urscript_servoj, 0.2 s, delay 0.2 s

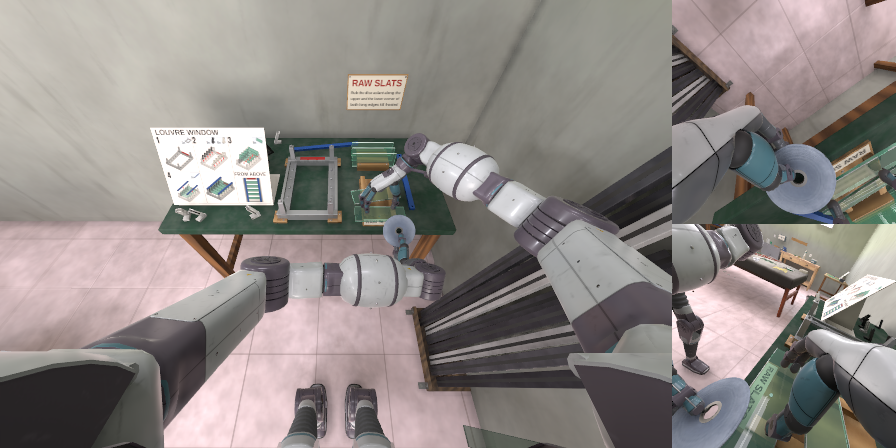R joints 66 34 -68 64 105 -78 -73, 682 -172 50, -21 0 -98, -11 99 3, 88, tips 21 3 153, 34 111 155, 10 111 153. L joints 49 0 -93 83 -9 -82 -88, 563 -249 -12, 100 -5 -7, 7 -2 100, 3, tips 23 -42 154, 33 -67 154, 8 -63 153. Torso joints 558. Base. Head 0 54. Camera 109 0 729, 58 0 -81, 0 -100 0
servoj([1.1440, 0.5949, -1.1863, 1.1188, 1.8378, -1.3684, -1.2827]) # right
rq_move(67) # right
set_thumb([0.021, 0.003, 0.153]) # right
set_index([0.034, 0.111, 0.155]) # right
set_middle([0.010, 0.111, 0.153]) # right
servoj([0.8542, -0.0064, -1.6293, 1.4478, -0.1602, -1.4330, -1.5426]) # left
rq_move(249) # left
set_thumb([0.023, -0.042, 0.154]) # left
set_index([0.033, -0.067, 0.154]) # left
set_middle([0.008, -0.063, 0.153]) # left
set_torso([0.558])
set_base([0.000, 0.000, 0.0000])
set_head([0.0015, 0.9508])

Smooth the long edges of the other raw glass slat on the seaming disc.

servoj([1.1327, 0.5847, -1.1794, 1.0800, 1.8564, -1.3768, -1.3176]) # right
rq_move(72) # right
set_thumb([0.022, 0.005, 0.154]) # right
set_index([0.034, 0.110, 0.155]) # right
set_middle([0.009, 0.111, 0.154]) # right
servoj([0.8557, 0.2018, -1.6060, 1.6446, -0.1432, -1.4215, -1.5833]) # left
rq_move(255) # left
set_thumb([0.024, -0.077, 0.141]) # left
set_index([0.030, -0.053, 0.149]) # left
set_middle([0.007, -0.054, 0.148]) # left
set_torso([0.556])
